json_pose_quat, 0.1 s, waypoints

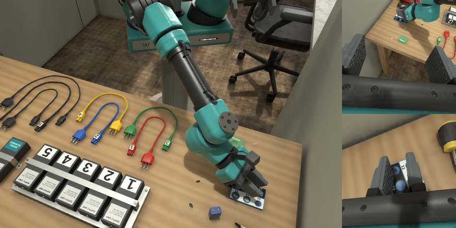R 897 59 53, 62 64 -46, 72 -70 0, 23. L 476 141 301, 94 -14 -30, -18 -98 -10, 94. Camera 1143 -201 686, -63 10 -77, 15 99 0
{"right": {"position": [0.897, 0.059, 0.053], "rotation": [0.200, -0.787, -0.335, -0.478], "gripper": 0.023}, "left": {"position": [0.476, 0.141, 0.301], "rotation": [0.015, 0.799, -0.102, 0.592], "gripper": 0.094}}

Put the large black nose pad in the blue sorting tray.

{"right": {"position": [0.896, 0.023, 0.068], "rotation": [0.173, -0.792, -0.270, -0.520]}}
